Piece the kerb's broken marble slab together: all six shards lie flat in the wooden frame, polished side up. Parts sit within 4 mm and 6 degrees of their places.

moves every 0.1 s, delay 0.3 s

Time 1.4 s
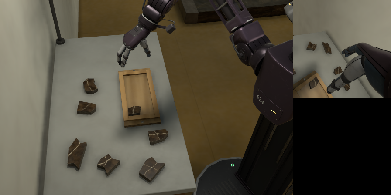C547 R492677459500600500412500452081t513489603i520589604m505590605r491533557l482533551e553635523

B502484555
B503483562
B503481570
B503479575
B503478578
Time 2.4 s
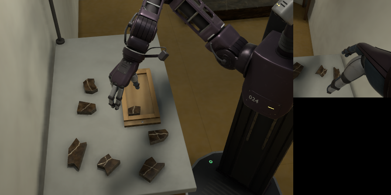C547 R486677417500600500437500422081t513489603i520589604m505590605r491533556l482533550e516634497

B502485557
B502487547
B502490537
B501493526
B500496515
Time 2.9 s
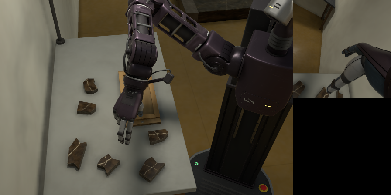C547 R492677386500600500462500408081t513489603i520589604m505590605r491533556l482533550e500634475

hold
hold
hold
hold
hold
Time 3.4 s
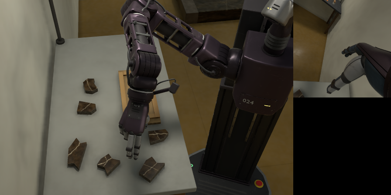C547 R496677377500600500470500405081t513489603i520589604m505590605r491533556l482533550e496634467

R500511509500495500500t500505501i500493501m500495500
R500522519500489500500
R498534529500483500500t500505501m500495500
R496540534500480500500t500503501m500499500
R498538528500481500500t500510502i500496501m500496501r500501499l500500499e481573522
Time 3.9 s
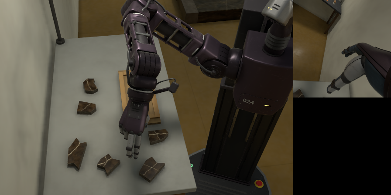C547 R496678379500600500472500404081t513491604i520587605m505588605r491533556l482533550e495636468

R499531519501484501500t500502500i500499500m500497500l501500500e493542517
R499525515501486501500t500508501i500496501m500496500l500500499e505502518
R497523516501488500500t500516501i500492501m500492500r500500498l500500498e510485521
R492529519501486500500t500497499i500502500m500501500r500500501l500500501
R484541523501480500500i500505499r500500501l500500501
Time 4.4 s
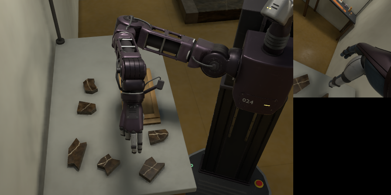C547 R494694391501600499498499400069t513499606i520580606m505583606r491534555l482533550e486664480

R475551522500475500500
R467555518500473500500
R462555512500473501500
R459552507500474501500
R462549504500477501500
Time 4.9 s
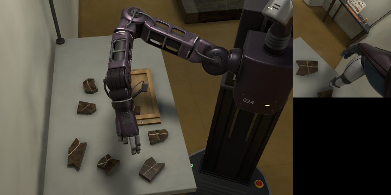C547 R488712402500600500530500405070t513499605i520581606m505581606r492534555l482533550e489662488

R470545503501482501500
R480539502501487501500
R490532502
R497522501
R501510500500499502500
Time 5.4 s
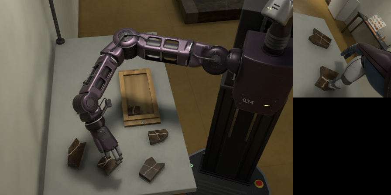C547 R471735406501600499563499422072t513498604i520582605m505582605r492534555l482533550e484678477

R501502500
hold
hold
hold
hold
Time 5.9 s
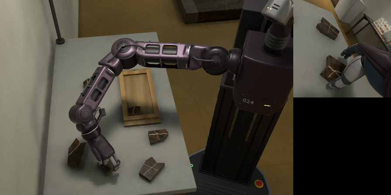C547 R467747406500600500570500428072t513498604i520582605m505582605r492534555l482533550e483683473

R502499499
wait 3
R500507501t500505500i500496500m500496500
R500514502
R500514502t500505500i500496500m500495500
R500508500t500505500i500496500m500495500
Rt500505500i500496500m500495500
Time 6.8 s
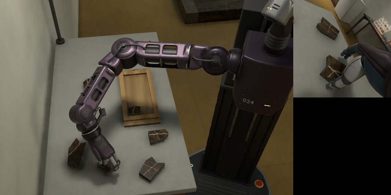C547 R467748406499600500570500428070t513499605i520581606m505581605r492534555l482533550e483683473

Rt500505500i500496500m500495500
Rt500499500i500496500m500495500
Rt500499500i500496500m500500499
Ri500496500m500501500
Ri500496500
Rt500508500i500497500m500496500r500500499
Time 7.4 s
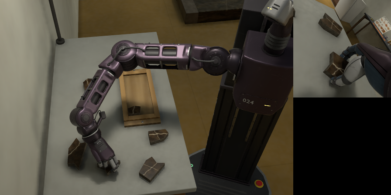C547 R467752407500600500570500428055t513505605i520573605m505574606r492534555l482533550e483685472

Rt500517499i500494500m500491499r500500497l501500498
Rt501523498i499490499m500488498
Rm500490498
Rt501523497i499488499m500488498r500500498l501500498
R502491500500501500500r500500498
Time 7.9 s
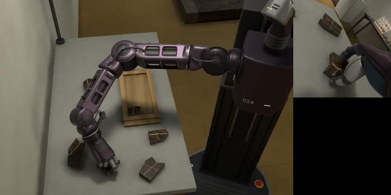C547 R467752407499600500570500428053t513506605i520571606m505572605r492534554l482533549e483685473

R503476499r500500498l500500498
R512466492500508500500
R527466482500520500500r500500498l500500498
R540476474501529500500
R545488471500532500500
R544496471499531500500t502522497r500501498l500501499
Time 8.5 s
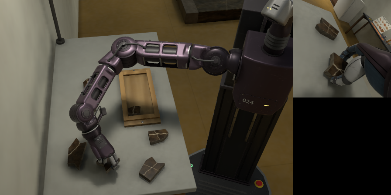C547 R468745406499600500567500426052t513507605i520570605m506572605r492534551l482533546e484681475

R543499471499530499500
R542499472499529499500
R536498475499526499500
R528498480499521500500
R517498487499513500500
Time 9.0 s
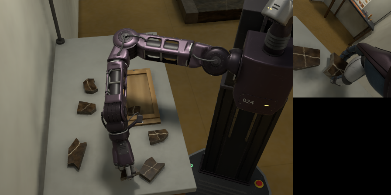C547 R488739392499600501523502403052t513507605i520570605m506572605r492534548l482534544e484677478

hold
hold
hold
hold
hold
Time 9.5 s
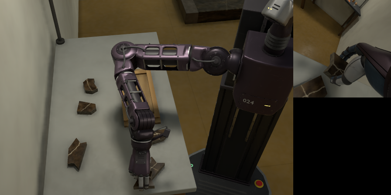C547 R499738384500600500493500400052t513507605i520570605m506572605r492535548l482534544e483685471

R501500500
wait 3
B500500499
B501501494
B501502486
B502504477
B503505469
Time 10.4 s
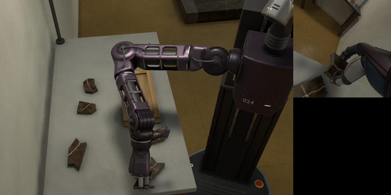C547 R499739384500600500493500400052t513507605i520570605m506572605r492535548l482534544e483685471

B505507460
B505508452
R501500500 B506509445
B506509439
B507510434
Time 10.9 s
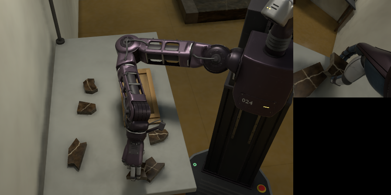C547 R493739394500600500482500402052t513507605i520570605m506572605r492535548l482534544e486685481

B508512428
B509513423
B509512420
B509512419
B509513417
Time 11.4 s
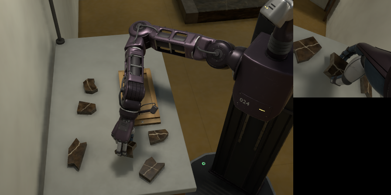C547 R483739418500600500458500409052t513507605i520570605m506572605r492535548l482534544e497685502

B509513417
B509513419
B508513421
B508512423
B508511427
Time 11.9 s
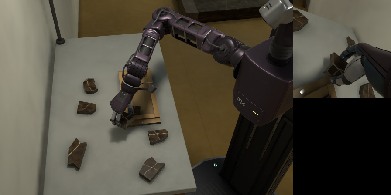C547 R480739449500600500433500426052t513507605i520570605m506572605r492535548l482534544e519685526

B508511432
B507510437
B506509443
B505508450
B504507458
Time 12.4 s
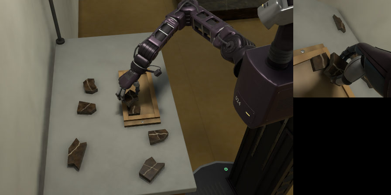C547 R485739477500600500415500447052t513507605i520570605m506572605r492535548l482534544e544685540

B504506465
B503504474
B502502483
B500501491
hold
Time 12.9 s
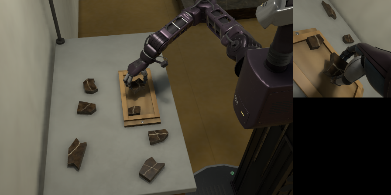C547 R492739493500600500407500462052t513507605i520570605m506572605r492535548l482534544e562685545

hold
hold
hold
hold
hold
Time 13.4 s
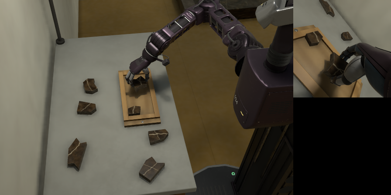C547 R493739495500600500407500464052t513507605i520570605m506572605r492535548l482534544e565685546

R498500486501507500500
R495502473502514500500
R492503462502519501500
R491503461502520501500
R493504468502517501500e468530476
R495506477502512501500e476518481
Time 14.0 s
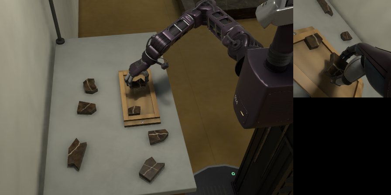C547 R492739490501600501404501472052t513507605i520570605m506571605r492535548l482534544e561690544

R498504487e487506490
R500501495501502501500
hold
R501500499500500500500
hold
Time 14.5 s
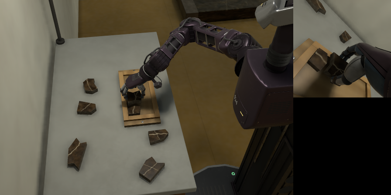C547 R488742477500600504400500497052t514507605i520570605m506571605r492535548l482534544e547703535

hold
R501501498502499500500
R501508498503499500500e497498499
R501517498e498497500
R500518498e499499500
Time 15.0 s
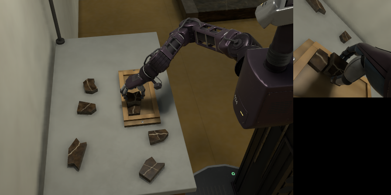C547 R488742477500600504400500497052t514507605i520570605m506571605r492535548l482534544e547703534

R499512497e499501499
R499504496
R499500497
hold
hold
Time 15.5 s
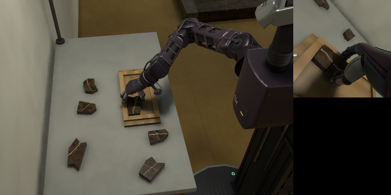C547 R488748476500600507400500496052t514507605i520570605m506571605r492535548l482534544e546703534

Rt500517498i500492499m499492499r500501499l500501499
Rt500506500i500497500m500497500r500501500l500501500
Rt500499500i500501500m500501500r500499500l500500501
Rt500497500i500503500m500503500r500499500l500499501
Rt500496500i500505500m500505500
Rt500496500i500506500m500505500r500500503l501499502
Rt500498500m500503500l501499503
R500492500t499500500i500502500r499501504
